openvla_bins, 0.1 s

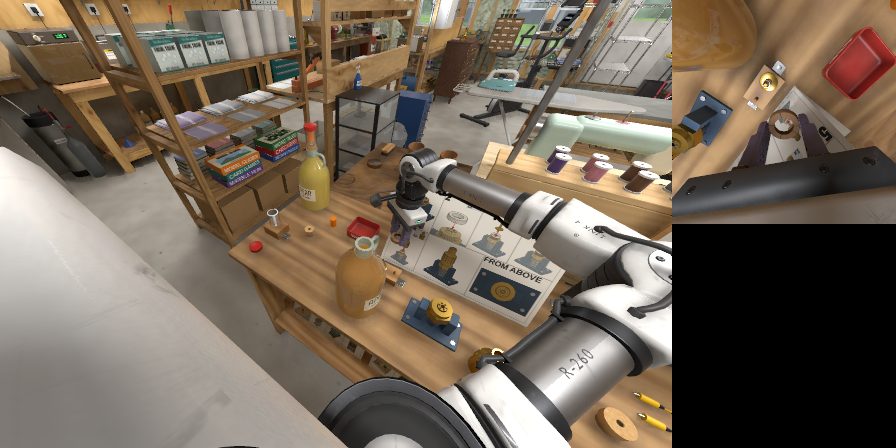R 181 34 648, 0 73 69, -31 -66 69, 40. Base. Camera 611, 0 -72 -70

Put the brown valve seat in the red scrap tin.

119 117 140 128 127 127 70 128 128 128
